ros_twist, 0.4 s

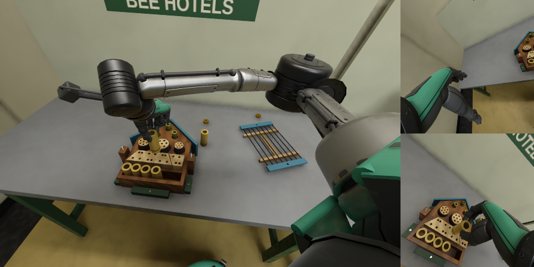R 456 -84 197, 2 1 -100, 84 -54 1, 23, tips 15 29 124, 23 67 125, 6 67 125, -10 43 56, -22 42 51. L 409 331 397, 0 0 -100, -99 16 0, 96, tips 15 12 123, 21 -106 124, 4 -106 125, -13 -107 122, -28 -104 102. Base. Head -28 39. Camera 116 -41 511, 62 -37 -69, -47 -88 4

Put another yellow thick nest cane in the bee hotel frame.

right_twist: {linear: {x: -0.123, y: -0.023, z: -0.052}, angular: {x: 0.01, y: 0.01, z: -0.06}}
right_gripper: {position: 0.008}
right_thumb: {thumb_x: 0.000, thumb_y: -0.004, thumb_z: 0.000}
right_index: {index_x: 0.000, index_y: 0.000, index_z: 0.000}
right_middle: {middle_x: 0.000, middle_y: 0.002, middle_z: 0.001}
right_ring: {ring_x: 0.000, ring_y: 0.000, ring_z: 0.000}
right_little: {little_x: 0.000, little_y: 0.000, little_z: 0.000}
left_twist: {linear: {x: 0.000, y: 0.000, z: 0.000}, angular: {x: 0.00, y: 0.00, z: 0.00}}
left_gripper: {position: 0.096}
left_thumb: {thumb_x: 0.000, thumb_y: 0.000, thumb_z: 0.000}
left_index: {index_x: 0.000, index_y: 0.000, index_z: 0.000}
left_middle: {middle_x: 0.000, middle_y: 0.000, middle_z: 0.000}
left_ring: {ring_x: 0.000, ring_y: 0.000, ring_z: 0.000}
left_little: {little_x: 0.000, little_y: 0.000, little_z: 0.000}
cmd_vel: {linear: {x: 0.000, y: 0.000}, angular: {z: 0.000}}
head: {pan: 0.00, tilt: 0.00}
